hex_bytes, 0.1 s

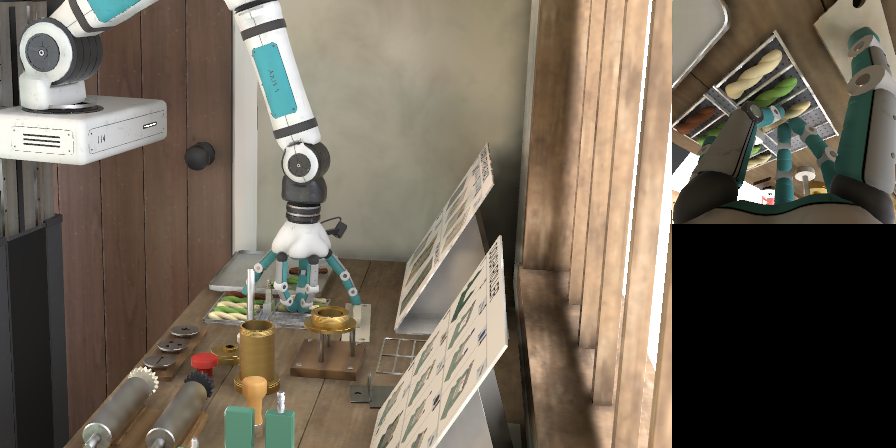R -52 579 1789, -4 100 0, -12 0 -99, 10, tips 0 -13 147, 97 -32 140, 8 11 147, -7 11 146, -98 -31 141. Base. Camera 1423, 1 24 97, 100 -2 0

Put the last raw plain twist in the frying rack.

800800800800800800EDD8007F380080080080080D8098067EF810807800800800800800800
